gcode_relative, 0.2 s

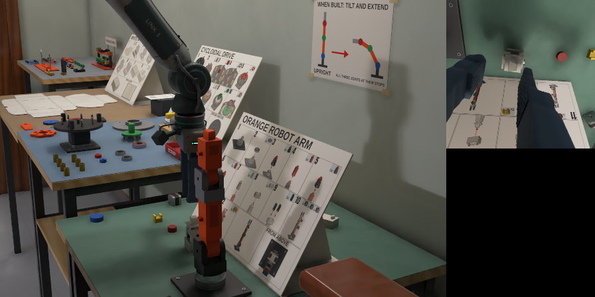R 682 -43 134, 0 0 -100, 21 98 0, 46. Base. Camera 212 -1135 567, 43 86 -27, 89 -45 0

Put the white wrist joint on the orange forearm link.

G91 G1 X1.7 Y7.5 Z-16.5 A-0.1 B-0.2 C6.0 S45.6
